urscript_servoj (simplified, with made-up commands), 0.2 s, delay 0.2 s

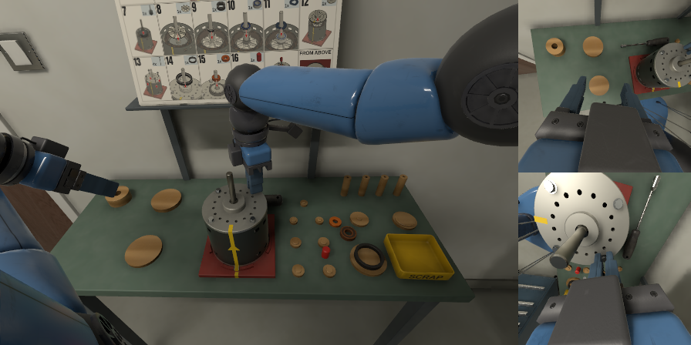R joints -40 38 44 0 -82 -67, 511 149 944, 0 0 -100, 95 30 0, 9. L joints 48 4 103 33 -93 -64, 454 445 1026, 53 -22 -82, -39 -92 0, 66. Torso joints 844. Base. Camera 106 140 1314, 77 -1 -64, -5 -100 -5
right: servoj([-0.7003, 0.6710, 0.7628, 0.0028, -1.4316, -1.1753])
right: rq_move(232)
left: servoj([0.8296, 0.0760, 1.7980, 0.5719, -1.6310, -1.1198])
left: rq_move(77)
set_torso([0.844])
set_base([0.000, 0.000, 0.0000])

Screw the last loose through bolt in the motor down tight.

right: servoj([-0.7002, 0.6665, 0.7700, 0.0006, -1.4325, -0.2489])
right: rq_move(255)
left: servoj([0.8286, 0.0754, 1.7993, 0.5713, -1.6310, -1.1188])
